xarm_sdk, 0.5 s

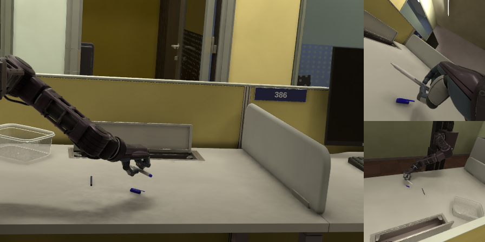R 357 -565 64, 28 -38 -88, 32 -83 46, 0, tips 15 29 90, 16 47 91, 6 38 54, -9 35 49, -18 35 44. Camera -1199 -260 545, 95 -25 -20, -24 -97 8
arm.set_servo_cartesian([356.7, -564.7, 64.5, 152.5, -6.1, 24.6])
arm.set_gripper_position(0)
arm.move_thumb(14.8, 29.5, 90.3)
arm.move_index(15.6, 46.6, 91.3)
arm.move_middle(5.6, 37.7, 54.5)
arm.move_ring(-8.8, 34.7, 48.8)
arm.move_little(-18.2, 34.5, 44.4)

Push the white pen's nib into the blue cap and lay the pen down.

arm.set_servo_cartesian([297.6, -633.7, 32.4, 171.6, 1.5, 38.7])
arm.move_thumb(14.5, 32.7, 88.9)
arm.move_index(16.6, 42.8, 89.9)
arm.move_middle(5.5, 37.7, 54.6)
arm.move_ring(-9.0, 34.9, 48.7)
arm.move_little(-17.4, 33.7, 44.5)
